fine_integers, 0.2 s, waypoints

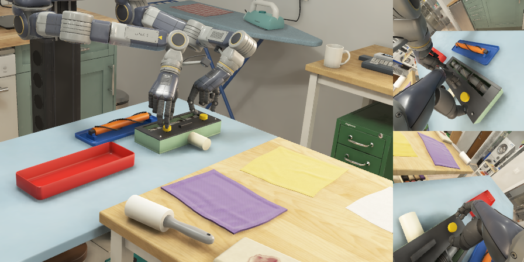R 621 -84 89, 0 0 -100, 52 -86 0, 50, tips 14 14 124, 24 79 125, 7 79 125, -10 41 65, -21 39 59. L 618 74 90, 0 1 -100, 30 95 1, 50, tips 15 -15 125, 23 -79 125, 6 -79 125, -10 -40 66, -22 -39 59. Base. Camera 1862 -1254 768, -64 67 -38, 70 71 7
62058,-8387,8865,-30250,-8416,-56,5000,1450,1412,12430,2358,7915,12524,680,7910,12485,-982,4070,6547,-2143,3910,5930,61808,7438,8981,-4813,-31035,-105,4960,1488,-1457,12461,2347,-7888,12539,607,-7947,12517,-988,-3981,6583,-2155,-3931,5946,0,0,0

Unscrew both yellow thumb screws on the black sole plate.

62048,-8363,8886,-30247,-8420,-58,4970,1459,1422,12432,2345,7886,12514,677,7916,12481,-986,4050,6490,-2105,3943,5997,61735,7510,8997,-4810,-31032,-108,4953,1501,-1432,12461,2344,-7894,12536,603,-7952,12513,-989,-3985,6568,-2091,-3916,5860,-7,1,-2
